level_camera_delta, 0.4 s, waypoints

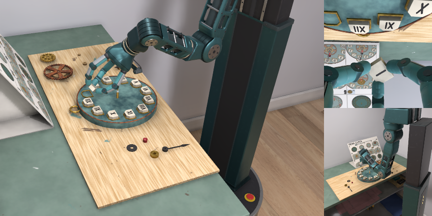R -141 764 1121, -64 68 -36, 13 -36 -92, 27, tips 0 -21 152, 20 11 152, -18 11 152. Base. Camera 889, 5 60 80, 100 -9 0

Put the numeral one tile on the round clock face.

R475518549567435471485t500505498i494496497m507496497 B500500500
